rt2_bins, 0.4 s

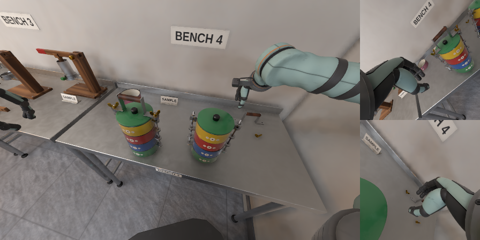R 479 -329 248, 0 -2 -100, 91 -41 1, 36, tips 13 15 105, 18 63 105, 4 64 106. L 414 285 320, 16 -8 -98, -89 42 -18, 18, tips 13 -24 104, 18 -54 105, 4 -54 105. Base. Camera 158 -18 523, 68 -17 -71, -21 -98 3

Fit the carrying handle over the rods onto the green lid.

0 153 68 95 130 129 133 141 128 128 128 128 128 128 128 128 128 128 128 128 128 128 128 198 128 128 128 128 128 128 128 128 128 128 128 128
